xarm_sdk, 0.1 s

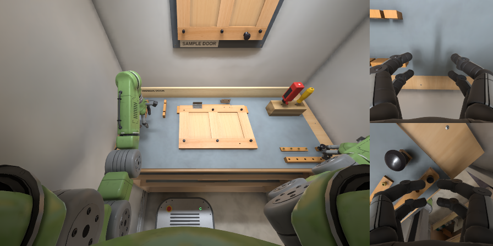R 323 -715 47, 0 0 -100, -71 -71 -1, 17, tips 18 -16 131, 18 16 131, -18 17 130, -18 -17 130. L 535 215 102, 0 0 -100, -100 0 0, 69, tips 19 42 147, 18 -43 146, -18 -43 147, -18 42 146. Base. Head 0 56. Camera 104 -2 707, 56 0 -83, 0 -100 0
right.set_servo_cartesian([323.0, -715.0, 46.8, -179.7, 0.1, -45.0])
right.set_gripper_position(114)
right.move_thumb(18.4, -16.5, 130.6)
right.move_index(18.4, 16.5, 130.6)
right.move_middle(-18.4, 16.7, 130.4)
right.move_ring(-18.4, -16.6, 130.5)
left.set_servo_cartesian([535.2, 215.0, 102.1, 180.0, 0.0, -90.2])
left.set_gripper_position(465)
left.move_thumb(18.5, 42.4, 146.5)
left.move_index(18.4, -42.6, 146.5)
left.move_middle(-18.4, -42.8, 146.5)
left.move_ring(-18.4, 41.8, 146.1)
base.move(0.0, 0.0, 0.0)
head.move(-0.1, 56.0)

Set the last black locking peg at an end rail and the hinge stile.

right.set_servo_cartesian([323.0, -714.6, 44.2, -179.6, 0.1, -45.0])
right.set_gripper_position(113)
right.move_thumb(18.4, -17.0, 130.1)
right.move_index(18.4, 16.3, 130.4)
right.move_middle(-18.4, 16.8, 131.2)
right.move_ring(-18.4, -16.3, 130.3)
left.set_servo_cartesian([535.2, 214.9, 102.1, 180.0, 0.0, -90.2])
left.move_thumb(18.5, 42.3, 146.4)
left.move_index(18.4, -42.4, 146.5)
left.move_middle(-18.4, -43.0, 146.5)
left.move_ring(-18.4, 42.1, 146.1)
